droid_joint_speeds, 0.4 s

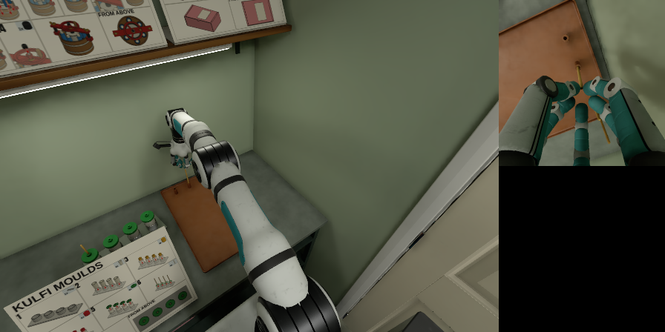R joints 7 69 39 3 64 69, 831 -76 174, 13 3 -99, 23 -97 0, 19, tips 0 -17 147, 16 -6 147, 10 14 147, -10 14 146, -16 -5 147. Torso joints 781. Base. Camera 12 139 912, 59 -42 -69, -57 -82 0

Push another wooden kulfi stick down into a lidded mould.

[0.00, 0.13, -0.11, 0.00, -0.03, 0.00, 0.88, 0.000, 0.000, 0.000, 0.000, 0.000, 0.000, 0.000, 0.000, 0.000, 0.000, 0.000, 0.000, 0.000, 0.000, 0.000, 0.000, 0.000, 0.000, 0.000]
